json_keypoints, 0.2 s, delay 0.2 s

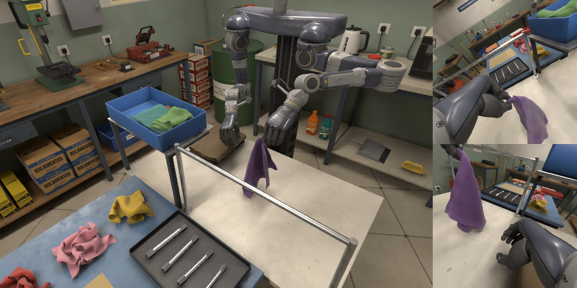R 393 62 137, 4 45 -89, 98 18 13, 29, tips 15 25 124, 21 69 125, 3 69 125, -12 69 121, -28 71 109. L 469 285 298, 15 -18 -97, -99 -6 -14, 0, tips 16 -38 125, 22 -54 127, 1 -50 126, -12 -47 121, -27 -49 109. Base. Camera 1131 719 845, -55 -60 -58, -71 70 -5
{"right": {"points": [388.6, 7.8, 244.1, 369.0, 57.6, 133.9, 417.2, 66.3, 140.3], "thumb": [14.7, 24.9, 124.2], "index": [21.0, 69.3, 125.2], "middle": [3.5, 69.4, 124.8], "ring": [-12.3, 69.5, 121.2], "little": [-27.8, 71.5, 108.9]}, "left": {"points": [451.2, 307.2, 415.2, 458.9, 284.8, 297.1, 478.7, 286.0, 299.8], "thumb": [16.1, -38.2, 125.2], "index": [22.5, -54.3, 126.8], "middle": [1.5, -50.5, 125.7], "ring": [-12.3, -46.6, 121.5], "little": [-27.3, -48.7, 109.2]}, "base": [0.0, 0.0, 0.000]}

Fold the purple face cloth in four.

{"right": {"points": [388.0, 7.7, 244.1, 368.6, 57.7, 134.0, 416.7, 66.3, 140.5], "thumb": [14.8, 24.6, 124.2], "index": [21.0, 68.9, 125.2], "middle": [3.5, 69.5, 124.8], "ring": [-12.3, 69.6, 121.2], "little": [-27.7, 71.6, 108.9]}, "left": {"points": [459.8, 302.7, 414.9, 468.5, 278.2, 297.3, 488.2, 280.1, 300.1], "thumb": [20.8, -81.2, 100.9], "index": [17.9, -26.3, 112.9], "middle": [5.3, -39.5, 118.7]}, "base": [0.0, -0.3, 0.000]}
